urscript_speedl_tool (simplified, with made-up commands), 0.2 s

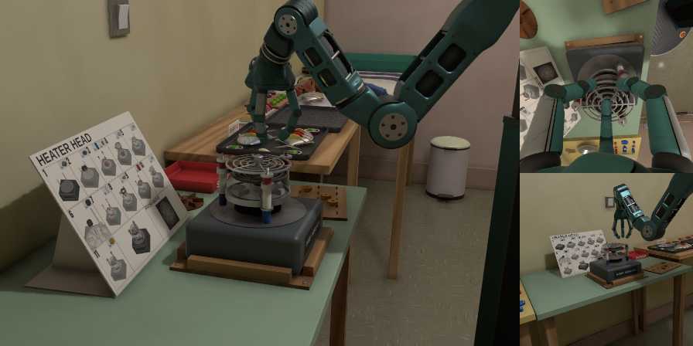R 22 286 1179, 0 100 0, 62 0 -79, 36, tips 0 -26 153, 23 13 153, -23 13 153. Base. Camera 517, 0 30 95, 100 -1 0

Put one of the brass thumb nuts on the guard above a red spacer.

speedl(in_tool([0.193, -0.118, 0.055, 0.01, -0.03, 0.59]), a=5)
rq_move(192)
set_thumb([0.000, 0.000, 0.000])
set_index([0.000, 0.000, 0.000])
set_middle([0.000, 0.000, 0.000])
set_base([0.000, 0.000, 0.00])
